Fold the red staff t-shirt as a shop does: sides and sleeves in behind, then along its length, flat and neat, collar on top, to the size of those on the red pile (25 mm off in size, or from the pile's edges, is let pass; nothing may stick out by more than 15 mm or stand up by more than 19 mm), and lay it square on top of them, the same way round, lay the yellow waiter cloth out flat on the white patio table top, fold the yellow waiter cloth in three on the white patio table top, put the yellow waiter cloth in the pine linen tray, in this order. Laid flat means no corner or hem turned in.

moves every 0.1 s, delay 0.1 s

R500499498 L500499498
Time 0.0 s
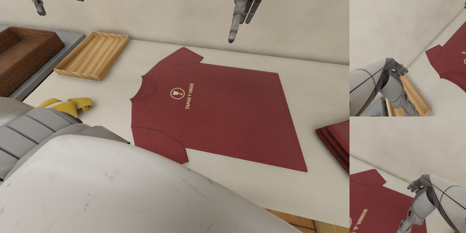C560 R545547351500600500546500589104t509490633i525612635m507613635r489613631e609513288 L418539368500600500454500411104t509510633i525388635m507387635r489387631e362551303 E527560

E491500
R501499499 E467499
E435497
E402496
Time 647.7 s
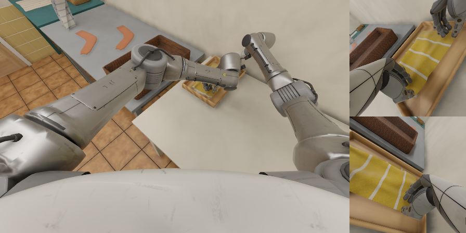C561 R594642414511599489443515580016t516535634i525566635m506567635r489567631e605590313 L555641375511598483542480412016t516466634i524433636m506433636r489433631e477564329 E500560

R499487495501501501500 L493489498
L497495499
hold
hold
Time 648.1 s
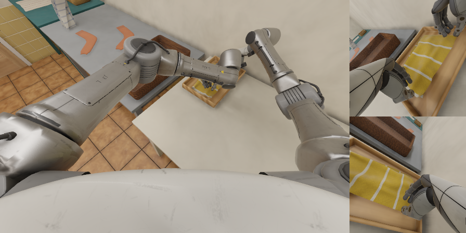C561 R595638413510599490443514581016t516535634i525566635m506567635r489567631e607590312 L553638375509598484540482410016t516466634i524433635m506433635r489433631e476562330 E500560

hold
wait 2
R499499499
hold
hold
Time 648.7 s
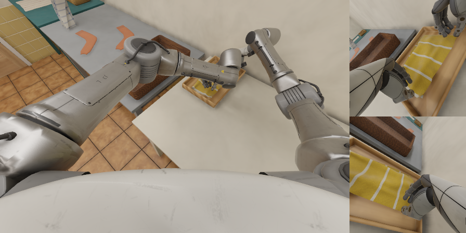C561 R595638413510599490443514581016t516535634i525566635m506567635r489567631e606590312 L553638375509598484540482410016t516466634i524433635m506433635r489433631e476562330 E500560

hold
R499490495501501501500t499496500i500504500m500504500r500504500 L494491497503503501500t499504500i500497500m500496500r500496500e494493503
R499482491t499493500i500508500m500507500r500508500 L488483496505505501500t499507500i500493500m500493500r500493500e486486508
R499481487501502501500t498490500i500510500m500510500r500510500 L485482495504506502500t498510499i500490500m500490500r500490500
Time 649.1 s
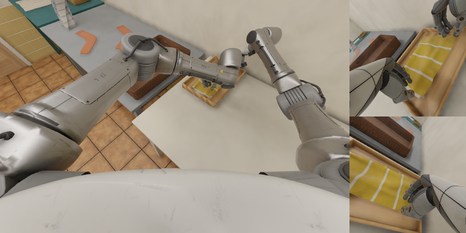C561 R594634411509599491444513582023t515531634i525570635m506570635r489571631e609590310 L551634374507599488536486408023t515469635i524430635m506430635r489429631e472558331 E500560

R499483486501503501500t498489500i500511500m500511500r500511500 L484484494503506502500t498511499i500489500m500489500r500489500
R500487485501503501500t498489500i500511500m500511500r500511500 L483486493502506501500t498511500i500489500m500489500r500489500
R500488485501503501500t498489499i500511500m500511500r500511500 L482488493502507501500t498511500i500489500m500489500r500489500
R500489483500503501500t498489499i500511500m500511500r500511500 L482489493502507502500t498511500i500489500m500489500r500489500
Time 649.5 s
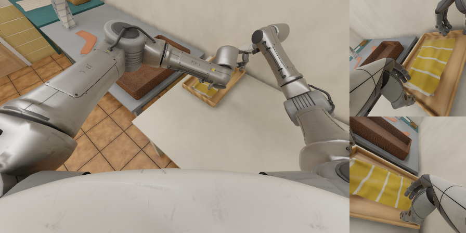C561 R595628406507599492448510585050t513518634i525584635m506584635r489585631e615592304 L544628372504600492527491404050t513482634i524416635m506416635r489415631e462553335 E500560

R499489482500503500500t498489500i500511500m500511500r500511500 L481490492502507502500t498511500i500489500m500489500r500489500
R500490481500503500500t498489500i500511500m500511500r500511500 L481491491502506501500t498511500i500489500m500489500r500489500
R499491481500503501500 L481491490502506501500e479489503
R499491481500503501500 L482491489501506501500
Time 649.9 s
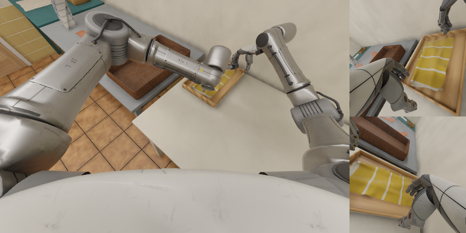C561 R595624398506600493452509587076t511505634i525597635m506598635r489598631e620595298 L536625369502600496518495402076t511495634i524402635m506403635r489402631e453549337 E500560

R500491480500503500500 L483491489501506501500
R499492479501503500500t500499500 L482492489502505501500
R499492479501503501500 L482493489502504500500
R499492479500503501500 L483493488501504500500
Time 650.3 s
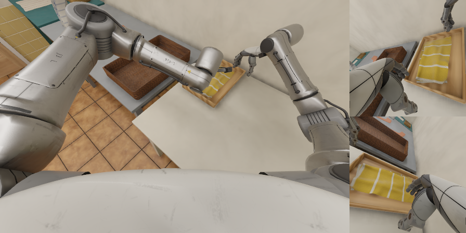C561 R595621390505600494456507589079t511503634i525598635m506599635r489599631e624597290 L528621365501600499510499401079t511496634i524402635m506402635r489401631e444546338 E500560

R499493479500503500500 L483494487501504500500
R499494481500503500500 L485495488501503500500
R499495483 L487496490500503500500
R499497488500501500500 L491497493500502501500
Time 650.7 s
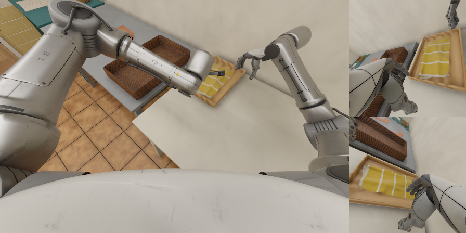C561 R595619382505600495460507591079t511503634i525598635m506599635r489599631e628598284 L522619360501600500504500400079t511496634i524402635m506402635r489401631e436545338 E500560

R499498492500501500500 L495498495e497495501
L498498497
hold
hold
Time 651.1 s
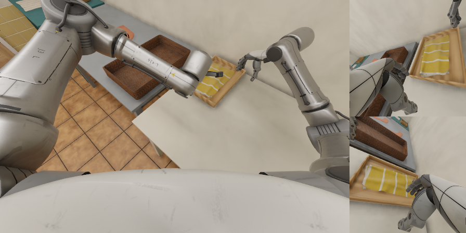C561 R595618380505600495460507592079t511503634i525598635m506599635r489599631e629599283 L521618359500600500504500400079t511496634i524402635m506402635r489401631e436543338 E500560

hold
E498499
E486495
E462487
E431476
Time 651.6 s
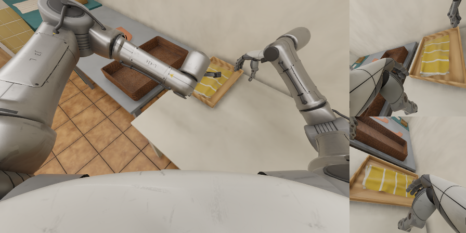C560 R586619385505600495455507589079t511503634i525598635m506599635r489599631e626599290 L514619360500600500510500400079t511496634i524402635m506402635r489401631e430543334 E497559

E400465
E374456
E355450
E345447
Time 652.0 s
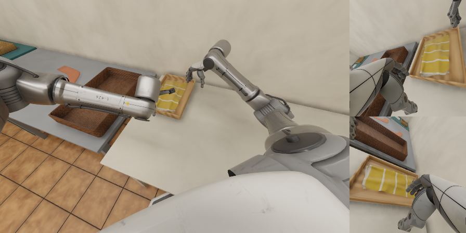C550 R503622405507600498418507557079t511503634i525598635m506599635r489599631e583602340 L452622349500600500556500417079t511496634i524402635m506402635r489401631e390546286 E469549

E344446
E353449
E371455
E397464
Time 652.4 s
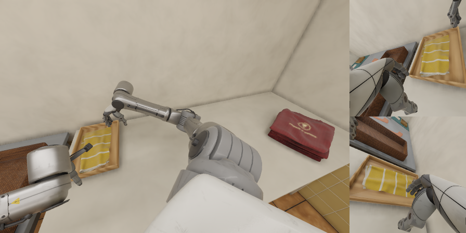C537 R397627369507600502400507496079t511503634i525598635m506599635r489599631e500607366 L390627293500600500595500468079t511496634i524402635m506402635r489401631e379551206 E431536

E429476
hold
hold
hold
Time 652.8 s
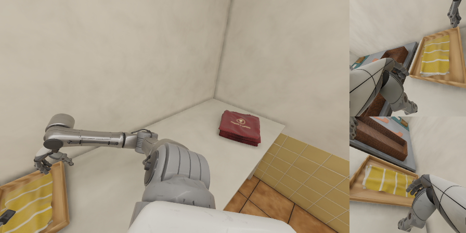C532 R366629340506600504404507472079t511503634i525598635m506599635r489599631e466609361 L377629264500600500600500491079t511496634i524402635m506402635r489401631e388553177 E417532

hold
hold
hold
hold
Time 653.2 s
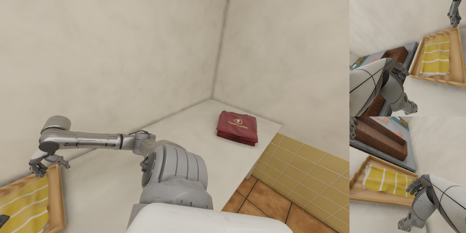C532 R365629339506600504404507472079t511503634i525598635m506599635r489599631e466609361 L377629264500600500600500492079t511496634i524402635m506402635r489401631e388553176 E417532

hold
hold
hold
hold
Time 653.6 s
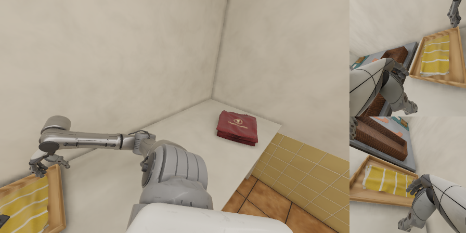C532 R365629339506600504404507472079t511503634i525598635m506599635r489599631e466609361 L377629264500600500600500492079t511496634i524402635m506402635r489401631e388553176 E417532

hold
hold
hold
hold
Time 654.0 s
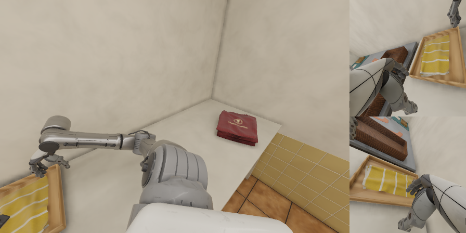C532 R365629339506600504404507472079t511503634i525598635m506599635r489599631e466609361 L377629264500600500600500492079t511496634i524402635m506402635r489401631e388553176 E417532

hold
hold
hold
hold
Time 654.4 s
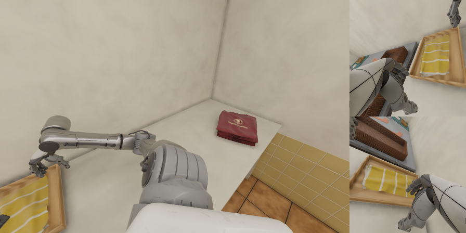C532 R365629339506600504404507472079t511503634i525598635m506599635r489599631e466609361 L377629264500600500600500492079t511496634i524402635m506402635r489401631e388553176 E417532

done
